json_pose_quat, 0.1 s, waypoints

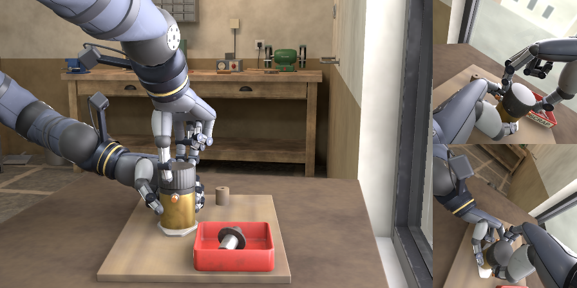R 549 -103 104, 0 0 -100, 53 85 0, 50, tips 16 14 124, 24 79 126, 6 79 125, -10 42 56, -22 42 51. L 551 -98 47, 25 -86 -44, -96 -28 0, 44, tips 15 -13 124, 24 -71 125, 6 -72 126, -10 -43 56, -22 -42 51. Base. Camera 455 -842 294, 20 96 -20, 98 -21 -1
{"right": {"position": [0.549, -0.103, 0.104], "rotation": [0.000, 0.274, 0.962, 0.000], "gripper": 0.050, "thumb": [0.016, 0.014, 0.124], "index": [0.024, 0.079, 0.126], "middle": [0.006, 0.079, 0.125], "ring": [-0.010, 0.042, 0.056], "little": [-0.022, 0.042, 0.051]}, "left": {"position": [0.551, -0.098, 0.047], "rotation": [0.319, 0.678, -0.510, 0.423], "gripper": 0.044, "thumb": [0.015, -0.013, 0.124], "index": [0.024, -0.071, 0.125], "middle": [0.006, -0.072, 0.126], "ring": [-0.010, -0.043, 0.056], "little": [-0.022, -0.042, 0.051]}, "base": [0.000, 0.000, 0.000]}

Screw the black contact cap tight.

{"right": {"position": [0.550, -0.103, 0.104], "rotation": [0.000, 0.341, 0.940, -0.001], "gripper": 0.036, "thumb": [0.017, 0.035, 0.121], "index": [0.023, 0.069, 0.124], "middle": [0.006, 0.070, 0.123], "ring": [-0.010, 0.043, 0.056], "little": [-0.021, 0.041, 0.051]}, "left": {"position": [0.553, -0.098, 0.047], "rotation": [0.319, 0.679, -0.508, 0.422], "gripper": 0.030, "thumb": [0.017, -0.048, 0.115], "index": [0.022, -0.056, 0.121], "middle": [0.006, -0.055, 0.119], "ring": [-0.010, -0.042, 0.056], "little": [-0.021, -0.041, 0.051]}}
